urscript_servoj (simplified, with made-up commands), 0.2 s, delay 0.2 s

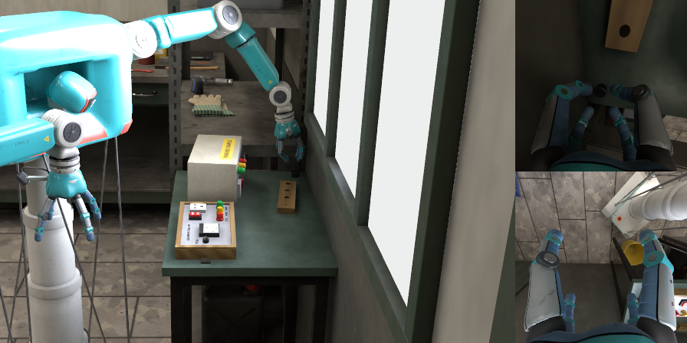R joints 59 46 -68 126 71 -93 -1, 320 -152 178, 0 0 -100, 0 100 0, 126, tips 0 -73 123, 72 0 123, 0 72 123, -72 0 123. L joints 16 100 -79 76 -52 23 -128, 210 762 73, 16 16 -97, 1 -99 -16, 37, tips 0 25 123, 26 0 123, 0 -25 123, -25 0 123. Torso joints 616. Base. Camera 1472 -914 815, -60 72 -35, 76 65 3
right: servoj([1.0233, 0.7944, -1.1855, 2.2062, 1.2335, -1.6236, -0.0137])
right: rq_move(0)
right: set_thumb([0.000, -0.073, 0.123])
right: set_index([0.072, 0.000, 0.123])
right: set_middle([0.000, 0.072, 0.123])
right: set_ring([-0.072, 0.000, 0.123])
left: servoj([0.2797, 1.7443, -1.3797, 1.3279, -0.9016, 0.3976, -2.2283])
left: rq_move(180)
left: set_thumb([0.000, 0.025, 0.123])
left: set_index([0.026, 0.000, 0.123])
left: set_middle([0.000, -0.025, 0.123])
left: set_ring([-0.025, 0.000, 0.123])
set_torso([0.616])
set_base([0.000, 0.000, 0.0000])

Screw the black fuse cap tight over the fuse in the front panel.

left: servoj([0.2287, 1.7216, -1.3472, 1.2667, -0.8020, 0.4083, -2.3462])
set_base([0.000, 0.000, -0.0003])
